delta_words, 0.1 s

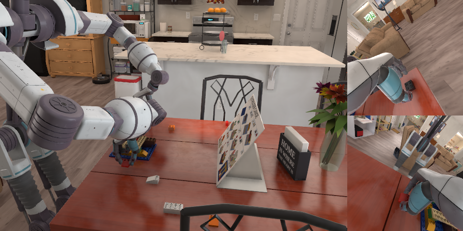R -194 627 1073, 0 100 -1, -97 0 26, 11, tips 21 36 153, 23 81 154, 9 54 82. L -185 625 1664, 0 100 0, 99 0 -16, 58, tips 21 -19 153, 34 -97 155, 9 -97 154. Base. Camera 1452, 0 36 93, 100 -1 0

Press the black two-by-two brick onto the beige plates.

R right 17 up 27 away 42 cw 15 close 11t502521494i503479494m500501497 L right 0 tipaway 0 open 1t500500500i500500500m500500500 B500500500
